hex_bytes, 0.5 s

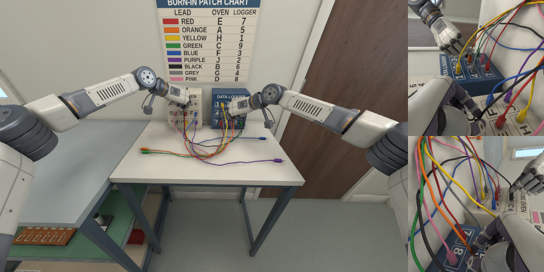R 141 299 602, -2 70 71, -100 0 -3, 0, tips 16 38 123, 17 54 124, 6 44 73, -10 40 65, -21 39 58. L -93 249 608, 6 71 71, -100 0 8, 0, tips 15 -38 123, 16 -54 124, 6 -44 73, -10 -41 65, -21 -39 59. Base. Head 0 34. Camera 399, 0 56 83, 100 0 0

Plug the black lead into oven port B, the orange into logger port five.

7FB803806800800800FEA7EC79A8307E085C82E8018027CD8027FF7CE80480D7D77FA7FB802800800800FFF8117B37ED81484A7E98017FE7CB8018017CC80E7F37DD800800800800800
